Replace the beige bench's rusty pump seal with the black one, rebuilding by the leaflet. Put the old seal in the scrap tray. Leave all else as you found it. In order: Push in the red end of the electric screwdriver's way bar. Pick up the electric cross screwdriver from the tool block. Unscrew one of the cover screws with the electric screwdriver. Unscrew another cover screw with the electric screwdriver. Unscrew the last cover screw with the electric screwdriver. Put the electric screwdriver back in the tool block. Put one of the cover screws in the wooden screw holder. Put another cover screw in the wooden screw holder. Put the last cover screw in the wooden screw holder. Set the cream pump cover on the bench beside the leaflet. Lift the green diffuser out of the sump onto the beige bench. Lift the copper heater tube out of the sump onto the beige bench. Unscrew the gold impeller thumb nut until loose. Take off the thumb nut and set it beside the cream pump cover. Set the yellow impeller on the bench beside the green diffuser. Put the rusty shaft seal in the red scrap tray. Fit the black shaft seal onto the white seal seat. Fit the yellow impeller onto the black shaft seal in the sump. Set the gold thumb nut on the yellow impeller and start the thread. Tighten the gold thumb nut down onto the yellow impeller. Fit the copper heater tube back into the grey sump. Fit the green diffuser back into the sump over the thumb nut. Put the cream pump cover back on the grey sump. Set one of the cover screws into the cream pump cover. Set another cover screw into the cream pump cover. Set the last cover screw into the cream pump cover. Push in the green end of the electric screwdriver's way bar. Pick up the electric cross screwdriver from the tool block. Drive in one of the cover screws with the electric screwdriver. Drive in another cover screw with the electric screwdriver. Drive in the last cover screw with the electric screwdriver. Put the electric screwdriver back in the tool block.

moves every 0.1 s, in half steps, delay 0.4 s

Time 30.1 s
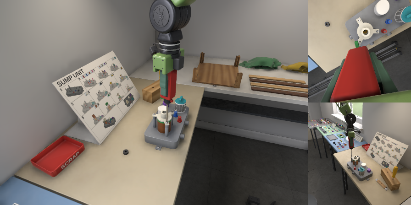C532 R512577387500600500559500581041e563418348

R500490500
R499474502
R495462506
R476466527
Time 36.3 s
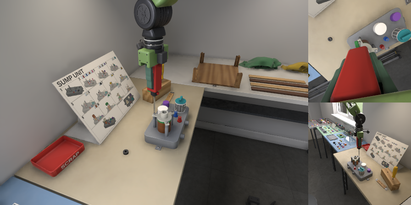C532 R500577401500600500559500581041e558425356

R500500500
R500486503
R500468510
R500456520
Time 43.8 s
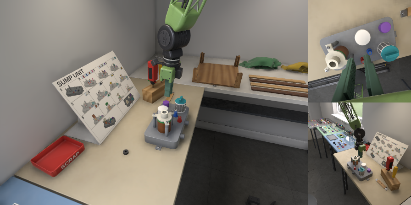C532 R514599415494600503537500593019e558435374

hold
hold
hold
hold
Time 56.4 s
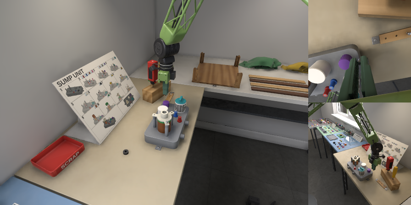C532 R514617455500600499533501594008e556461401

R506544522
R500528503
R500508500
hold
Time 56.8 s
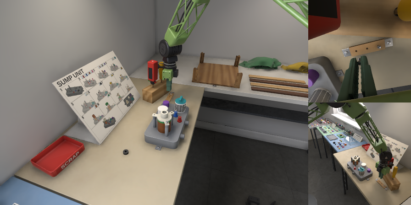C532 R520624476500600499533501594008e561473413

hold
hold
hold
hold
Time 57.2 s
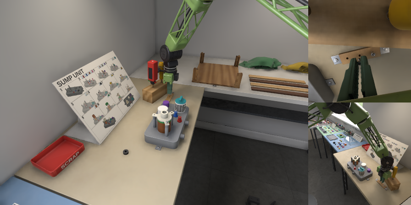C532 R521630479500600500533500594008e560478417

R500510500
R500520500
R500520500
R500514500
R500512500
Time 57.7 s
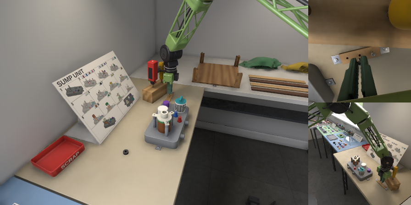C532 R520630479500600500533500594008e560478417

R499514502
hold
hold
hold
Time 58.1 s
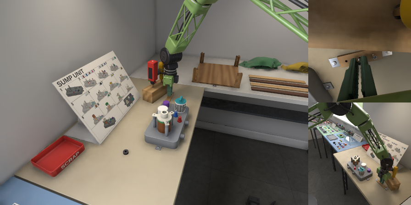C532 R521634479500600500533500594008e559481418

hold
R500500500500500500511
hold
hold
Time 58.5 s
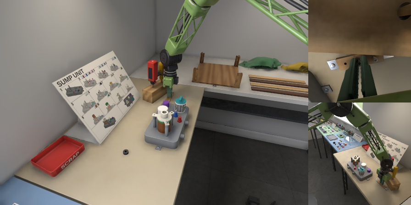C532 R520636479500600500533500594008e559482418

hold
hold
hold
hold
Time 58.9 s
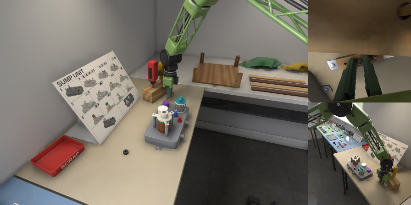C532 R520636479500600500533500594019e559482418

hold
hold
R500476500
R500450497
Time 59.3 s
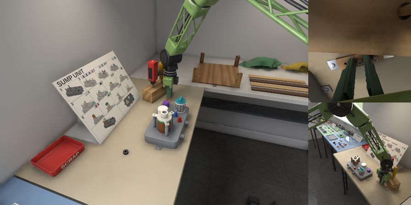C532 R520636479500600500533500594019e559482418

R500430487
R497426475
R496426454
R494436432
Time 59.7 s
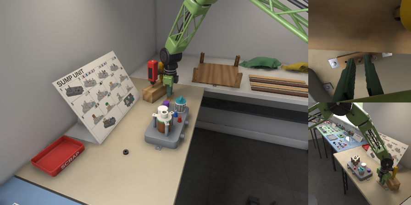C532 R520632479500600500533500594019e559480418

R491456414
R489472403
R489480397
R490480396
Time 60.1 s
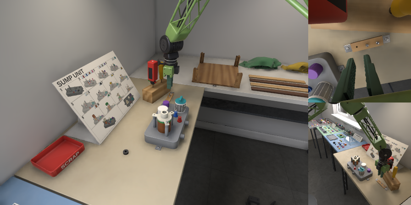C532 R520616471500600500533500594019e562467410

R490482396
R490484396
R490484396
R490484396
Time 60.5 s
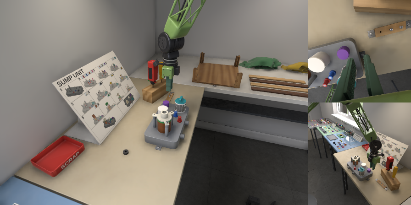C532 R517610449500600500533500594019e559454397

R489482397
R489482397
R490482396
R490484396
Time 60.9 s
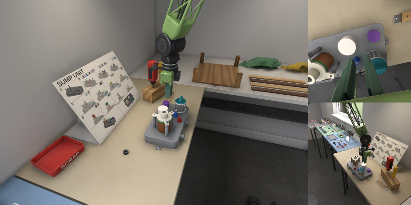C532 R515606426500600501533500594019e556444384

R490494401
R491506414
R495526448
R499538482
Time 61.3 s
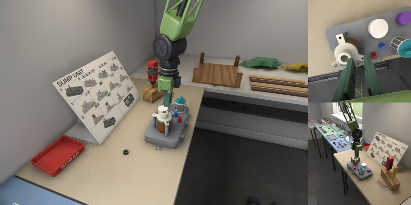C532 R513602403500600500533500594019e552436370

R498528499
hold
R500500500
hold
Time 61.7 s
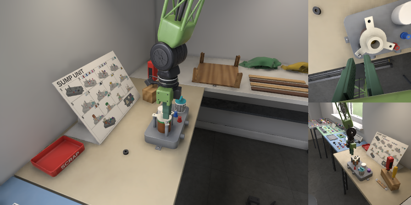C532 R511605387500600500533500594019e547434360

hold
R501498498
hold
hold
